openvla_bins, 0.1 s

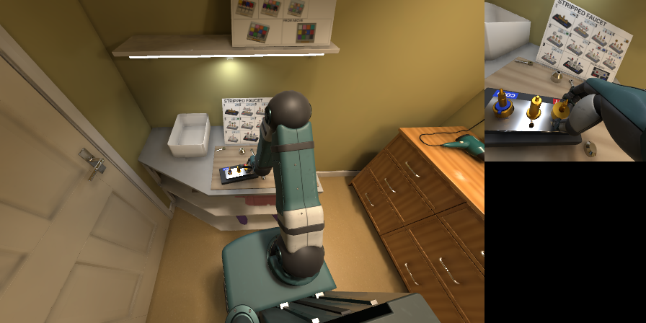R 34 41 929, -31 52 80, 22 -78 59, 29, tips 16 28 124, 24 73 126, 7 70 125. Base. Head -12 52. Camera 821, 0 -62 -78

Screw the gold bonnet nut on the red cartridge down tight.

127 128 128 130 126 85 93 128 127 128 128 130 128 128 130 128 128 128 128 128 128
